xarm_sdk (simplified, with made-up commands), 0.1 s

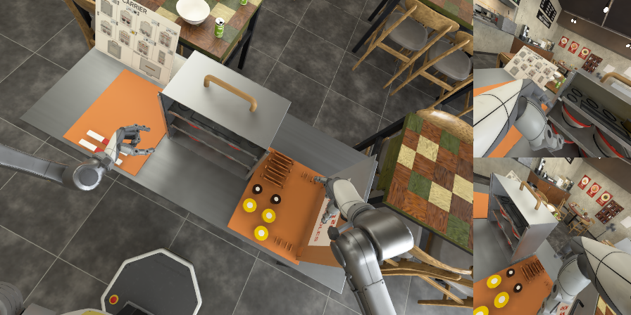R 653 -312 426, 0 0 -100, 89 46 0, 74, tips 9 -10 133, 17 112 134, 6 47 80, -11 43 71. L 605 259 277, 63 -63 -46, -71 -71 0, 40, tips 12 -12 134, 16 -90 136, 7 -47 80, -11 -43 71. Base. Camera 383 -45 1077, 37 1 -93, 44 -88 17
right.set_servo_cartesian([653.0, -312.2, 426.4, 180.0, -0.1, 117.1])
right.set_gripper_position(604)
right.move_thumb(8.7, -10.4, 132.9)
right.move_index(16.6, 112.4, 134.2)
right.move_middle(6.3, 46.7, 79.9)
right.move_ring(-11.1, 43.5, 71.3)
left.set_servo_cartesian([605.1, 259.3, 277.0, 179.5, -62.8, -44.4])
left.set_gripper_position(324)
left.move_thumb(12.3, -12.5, 133.9)
left.move_index(16.0, -89.6, 135.6)
left.move_middle(6.5, -46.8, 79.7)
left.move_ring(-10.9, -43.3, 70.9)
base.move(0.0, 0.0, 0.0)

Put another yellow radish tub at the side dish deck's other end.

right.set_servo_cartesian([653.3, -316.0, 425.4, 180.0, -0.1, 117.1])
right.set_gripper_position(603)
right.move_thumb(9.0, -9.8, 133.3)
right.move_index(17.3, 111.7, 134.2)
right.move_middle(6.3, 46.7, 79.8)
right.move_ring(-10.9, 43.0, 71.4)
left.set_servo_cartesian([605.3, 255.9, 277.9, 179.7, -62.7, -44.6])
left.move_thumb(12.1, -12.8, 133.9)
left.move_middle(6.6, -46.8, 79.8)
left.move_ring(-10.9, -44.0, 70.4)
base.move(0.0, 19.4, 0.0)
